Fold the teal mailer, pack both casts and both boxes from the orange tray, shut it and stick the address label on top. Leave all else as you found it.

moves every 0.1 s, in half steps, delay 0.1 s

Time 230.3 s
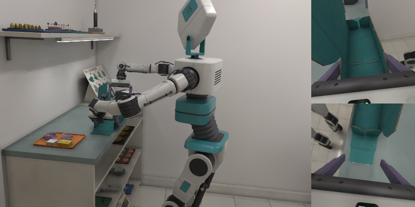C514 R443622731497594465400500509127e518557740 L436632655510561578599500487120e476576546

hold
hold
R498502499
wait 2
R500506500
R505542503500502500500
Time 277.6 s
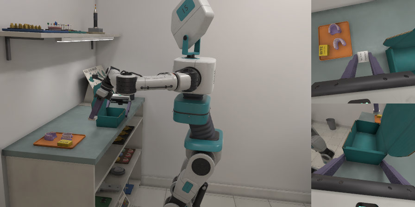C514 R441632702491556417401500511128e520579756 L422612625459591506515500599038e471552549

L541500598
L524500603500498500500
L512498608e477492603
L506498609
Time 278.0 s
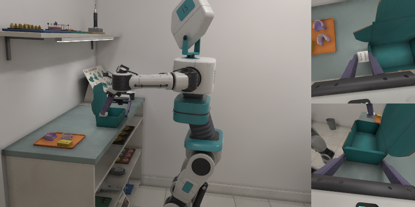C514 R441632702491556417401500511128e520579756 L432612646460591505513500599038e465552568

L503498610
L505498611
L505498611
L504498613
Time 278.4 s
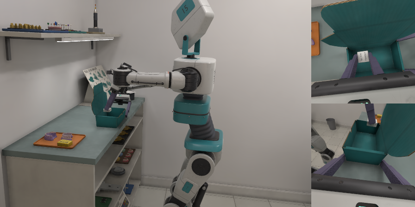C514 R441632702491556418401500511128e520579756 L433612670460592504512501599038e463551592

L502498604
L501498564
L499498521
hold
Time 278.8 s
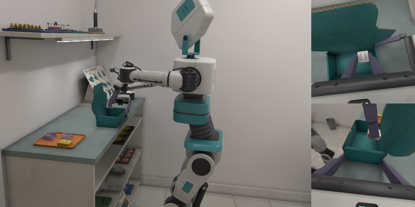C514 R441633702491556417401500511128e520579756 L434612691460592504512501599038e468551613

hold
hold
R500500500
L500500500
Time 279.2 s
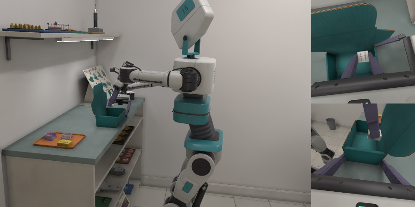C514 R441632702491556417401500511128e520579756 L434612691459591505513500599038e468551612

L499500502
hold
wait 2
R500500500500500500492 L490544501
L482584503
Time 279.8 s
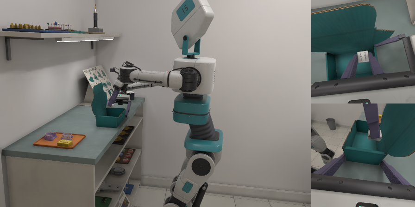C514 R441632702491556417401500511128e520579756 L434612691460591505513500599038e468551612

L485584502
L493560500
L498540499
L500526500500500500510
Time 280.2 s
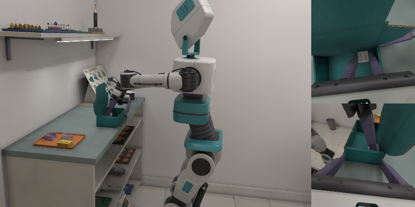C514 R441632702491556417401500511121e520579756 L431628691460591505513500599038e469560614

L500514500
hold
L500500500
hold
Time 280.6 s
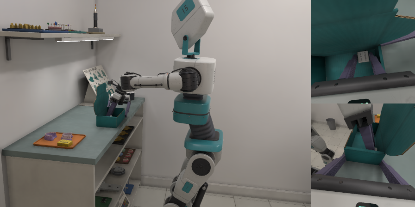C514 R441632702491556417401500511121e520579756 L431631691460591505513500599049e469561614

hold
L503468499
L504436500
L514422504499498490500
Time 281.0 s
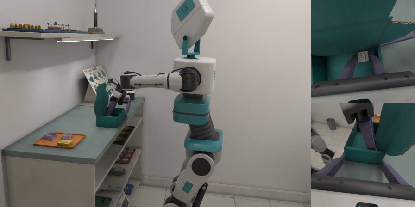C514 R441632702491556417401500511121e520579756 L431627691459591505513500599048e469560614

L523426509498498480500
L527456521497500477500
L525492529496500479500
L515518521497500486500
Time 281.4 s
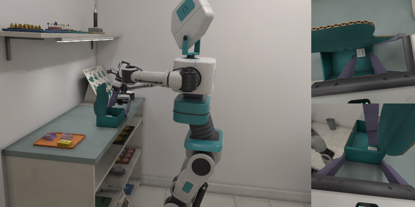C514 R441632702491556417401500511121e520579756 L436615694472596504512500599048e470553617

L506528506
L500530500
L498528499502500501500
L498528499
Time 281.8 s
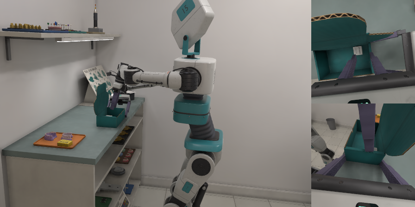C514 R441632702491556418401500511121e520579756 L437618696476597503512500599048e472555622

hold
hold
L499504497
L498486492
